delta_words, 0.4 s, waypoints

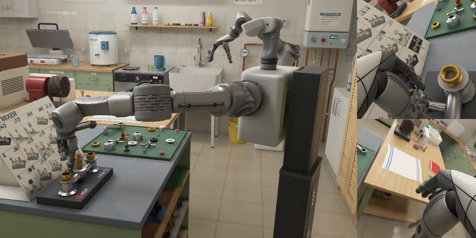R 231 227 1919, 0 100 0, -86 0 52, 104, tips 9 -10 133, 25 112 135, 7 113 135, -11 113 131. L -390 517 1193, 2 100 4, 46 3 -89, 25, tips 15 -26 134, 27 -64 135, 7 -71 136, -11 -46 60. Base. Camera 1464, 0 28 96, 100 -2 0

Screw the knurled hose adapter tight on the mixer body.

R right 0 tipaway 0 L left 1 near 1 tipaway 0 open 16t499506500i499485500m500492499r500503506 B500500500
